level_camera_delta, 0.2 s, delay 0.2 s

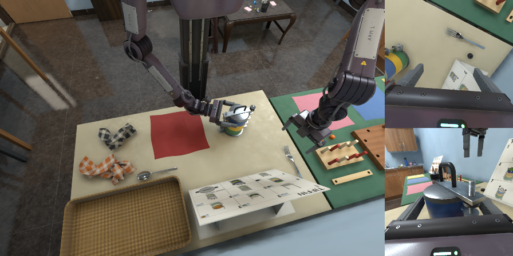R 216 724 497, 97 0 -24, -24 0 -97, 110. L 413 632 323, 0 100 1, 53 1 -85, 110. Base. Camera 844, 1 86 51, 100 -1 0

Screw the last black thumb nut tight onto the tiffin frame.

R500500501500504500500 L520547464499523500500
